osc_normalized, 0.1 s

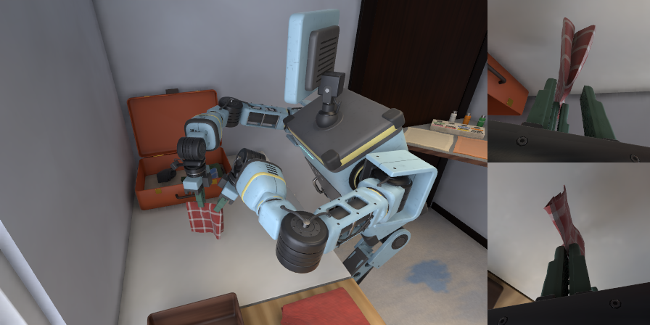R 557 -16 187, -3 1 -100, -48 -88 0, 4. L 501 17 190, 47 -24 -85, 47 88 0, 30. Base. Camera 584 747 773, -20 -84 -50, -97 25 -3

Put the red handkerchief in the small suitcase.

[0.000, 0.000, 0.000, 0.000, 0.000, 0.000, 0.89, -0.005, 0.003, 0.006, 0.000, 0.000, 0.000, 0.46, 0.000, 0.000, 0.000]
